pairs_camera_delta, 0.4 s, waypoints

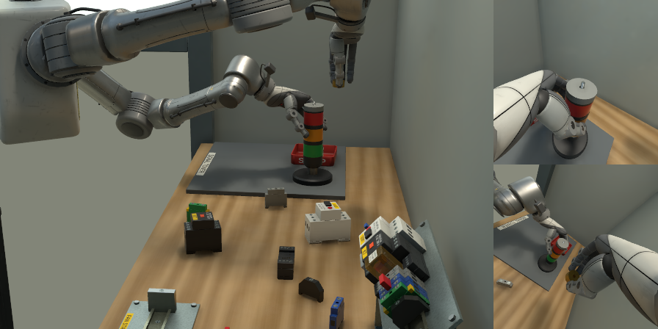R 208 -194 1655, 1 95 32, 7 -32 94, 20, tips 15 31 134, 26 67 136, 7 69 135, -11 62 132. L 170 -89 1862, 48 85 -21, -70 23 -67, 45, tips 14 -20 134, 26 -80 135, 6 -82 135, -12 -76 132. Base. Camera 656, -1 -95 -32

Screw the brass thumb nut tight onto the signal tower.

R: position x=-8 y=-6 z=+40 rotation rx=+0.0 ry=-15.2 rz=-5.0 grip=-15 thumb thumb_x=+4 thumb_y=+17 thumb_z=-5 index index_x=-3 index_y=-11 index_z=-3 middle middle_x=+0 middle_y=-3 middle_z=-1 | L: position x=+1 y=+0 z=+0 rotation rx=-0.1 ry=+0.0 rz=+0.0 grip=+4 thumb thumb_x=+0 thumb_y=+3 thumb_z=+0 index index_x=+0 index_y=-3 index_z=+0 middle middle_x=+0 middle_y=-2 middle_z=+0 ring ring_x=+0 ring_y=-4 ring_z=+0 | base forward=+0 left=+0 turn_left=+0.0
